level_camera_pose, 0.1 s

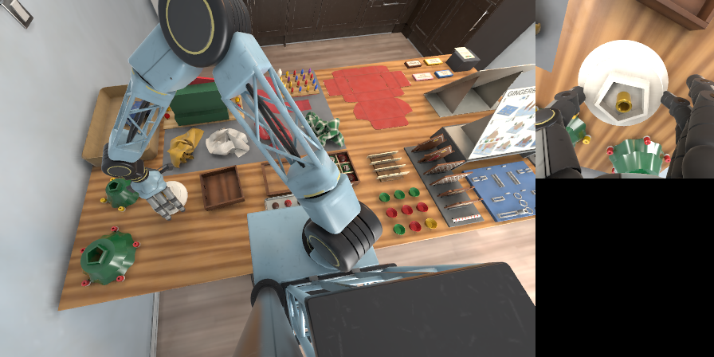R -432 770 293, 1 100 -1, 58 -2 -81, 111, tips 0 -70 177, 30 97 176, 0 64 179, -30 97 176. Base. Camera 1655, 0 90 43, 100 0 0
R392692323501600499558498419111t500500500i500500500m500500500r500500500 B500500500

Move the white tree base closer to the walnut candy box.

R390699329501600498556498417096t500523500m500464497
